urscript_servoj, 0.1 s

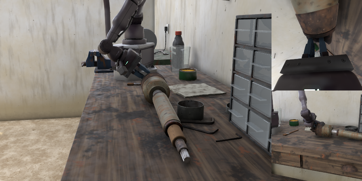R joints 54 66 -34 91 79 89 -63, 215 -357 973, 68 44 -59, -55 -23 -80, 17. Camera 625 -1290 1169, -42 87 -25, 90 43 -2
servoj([0.9354, 1.1476, -0.6002, 1.5866, 1.3747, 1.5597, -1.0989])
rq_move(209)

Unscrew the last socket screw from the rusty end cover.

servoj([0.9790, 1.1709, -0.5636, 1.5658, 1.3932, 1.6062, -1.1169])
